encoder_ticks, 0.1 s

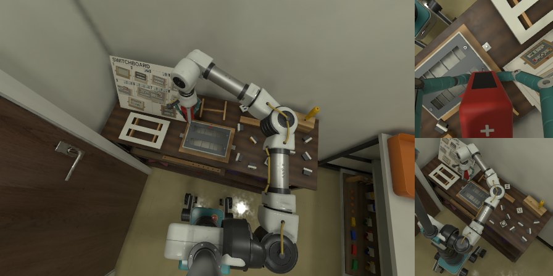R joints 106 7 -81 71 -85 100 -126, 561 127 187, 0 5 -100, 98 21 1, 39, tips 0 -28 198, 26 12 198, -17 11 197. Torso joints 237. Base. Camera 162 2 953, 36 3 -93, 9 -100 0
3259,2123,1126,2859,1086,3180,610,39,0,-28,198,26,12,198,-17,11,197,237,0,0,2048

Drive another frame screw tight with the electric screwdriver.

3256,2123,1123,2859,1084,3179,610,24,0,4,187,-14,-16,179,15,-10,181,237,0,0,2048
